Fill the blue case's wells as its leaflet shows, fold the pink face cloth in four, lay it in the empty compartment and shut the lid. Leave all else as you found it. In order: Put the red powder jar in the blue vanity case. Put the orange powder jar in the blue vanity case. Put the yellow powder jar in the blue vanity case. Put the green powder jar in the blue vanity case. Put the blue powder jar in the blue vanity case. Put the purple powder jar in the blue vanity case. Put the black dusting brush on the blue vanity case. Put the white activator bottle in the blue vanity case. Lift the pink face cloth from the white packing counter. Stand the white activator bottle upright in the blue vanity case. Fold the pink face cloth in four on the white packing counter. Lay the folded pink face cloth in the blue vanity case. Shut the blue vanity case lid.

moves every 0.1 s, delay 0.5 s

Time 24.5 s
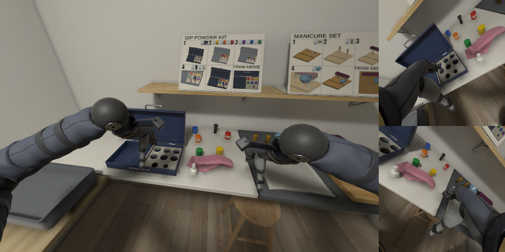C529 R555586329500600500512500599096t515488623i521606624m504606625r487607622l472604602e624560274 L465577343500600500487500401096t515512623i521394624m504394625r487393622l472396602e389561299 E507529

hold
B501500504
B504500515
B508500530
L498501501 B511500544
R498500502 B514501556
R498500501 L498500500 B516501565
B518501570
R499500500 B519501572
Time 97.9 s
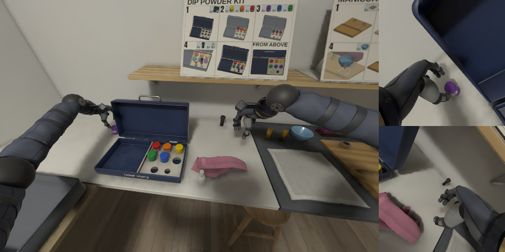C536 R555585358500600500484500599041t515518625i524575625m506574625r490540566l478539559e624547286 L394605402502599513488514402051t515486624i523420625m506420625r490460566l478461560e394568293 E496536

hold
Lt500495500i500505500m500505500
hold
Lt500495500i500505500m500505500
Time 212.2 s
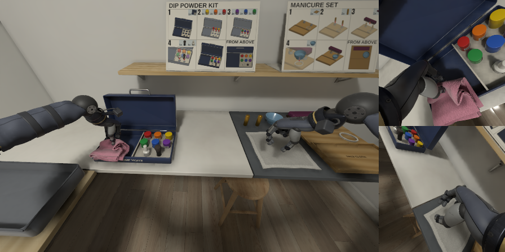C536 R582585338500600500446500584030t515524624i524569626m507569626r490540566l479539559e638556254 L415607368499597475496475403002t506467624i521454624m505447627r487451622l472451609e384550285 E496536

L500505509
hold
hold
hold
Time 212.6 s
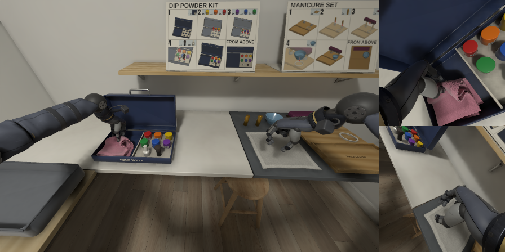C536 R582585338500600500446500584030t515524624i524569626m507569626r490540566l479539559e638556254 L416612377499595469496469405002t506467624i521454624m505447627r487451622l472451609e394553294 E496536

hold
hold
Lt515453475i497523487
Lt513462483i498514492m500510493r500497500l499496500
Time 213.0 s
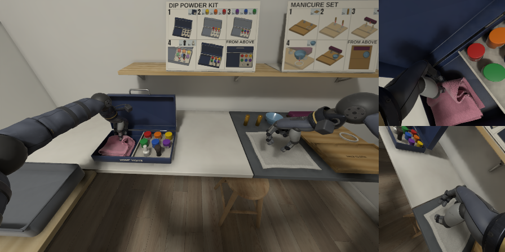C536 R582585338500600500446500584030t515524624i524569626m507569626r490540566l479539559e638556254 L416614380499594466497466406002t506467624i521454624m505447627r487452622l472451609e397554296 E496536

Lt510486496i500496499m499497497r501493499l499490501
Lt509503500i500483501m499489498r499481501l500484500
Lt510506500i500481501m499489499r500485500
Lt508508501i499486500m500491500r500491499l501494499
Li499494499m500497500l501496500
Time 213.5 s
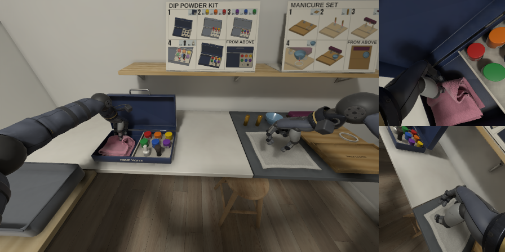C536 R582585338500600500446500584030t515524624i524569626m507569626r490540566l479539559e638556254 L416614380499594466497466406002t506467624i521453624m505447627r487451622l472450609e397554296 E496536

Lt500501500i500501500l500497500
L500499501m500501500
L500492502t499497500i500498500r500503500l500502500
L501484502t500491498i500500499m500501499r500504500l500503500
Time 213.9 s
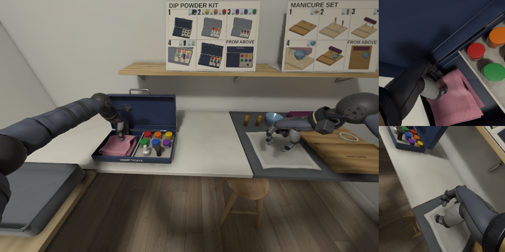C536 R582585338500600500446500584030t515524624i524569626m507569626r490540566l479539559e638556254 L416614380499594466497466406022t516471624i521434625m504434625r487434622l472435609e397554296 E496536

L501479502t500486497i500504499m500503499
L501476503t499503501i500502501m500500501r500498500l500498500e505487503
L501472502502501500500t499508502m500499501e500484498
L503468499505500500500
